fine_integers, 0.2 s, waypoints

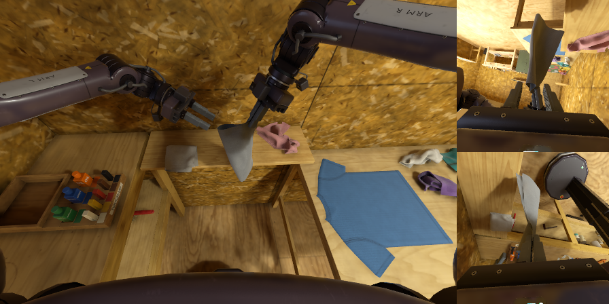R 517 -67 1283, -21 42 -88, -89 -45 0, 3. L 534 61 1274, -28 -86 -43, 96 -26 -11, 40. Base. Head 0 52. Camera 134 1 1635, 62 0 -79, 0 -100 0
51704,-6662,128303,-24012,14781,6001,255,53416,6074,127408,17461,14308,-12088,3976,0,0,0,2,9002

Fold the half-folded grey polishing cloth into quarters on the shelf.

51666,-6667,128311,-24021,14768,6011,569,53494,5874,127244,17452,14318,-12070,3976,-2,13,6,-11,9000
